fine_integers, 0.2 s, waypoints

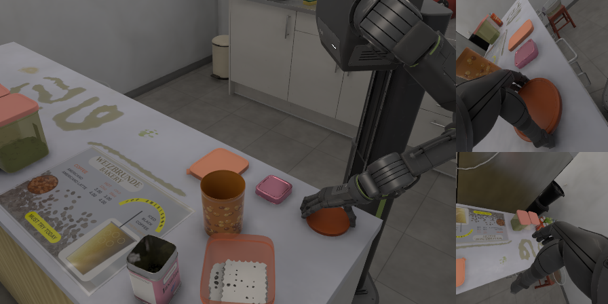R 472 28 1522, 0 0 -100, 100 0 0, 81, tips 13 -10 103, 18 89 104, 3 90 105, -11 90 102, -24 88 86. L 186 364 985, 3 2 -100, -87 50 -2, 81, tips 13 17 99, 18 -95 101, 3 -97 100, -11 -93 101, -24 -90 84. Camera 483 978 1652, -7 -80 -59, -100 9 0
47234,2781,152165,-22204,-22222,23,8060,1252,-1034,10329,1775,8898,10427,330,8962,10528,-1056,8989,10218,-2367,8784,8576,18622,36374,98519,-15528,26854,81,8060,1253,1740,9927,1779,-9525,10081,305,-9664,9991,-1051,-9335,10098,-2366,-8964,8427

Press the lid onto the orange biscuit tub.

47326,2966,152091,-22205,-22227,25,8060,1252,-1034,10329,1776,8898,10428,330,8961,10528,-1056,8989,10218,-2367,8783,8577,18594,36472,98187,-15514,26900,110,8060,1293,-203,10443,1664,-8171,10487,306,-9207,10201,-1070,-8833,10228,-2368,-8856,8560
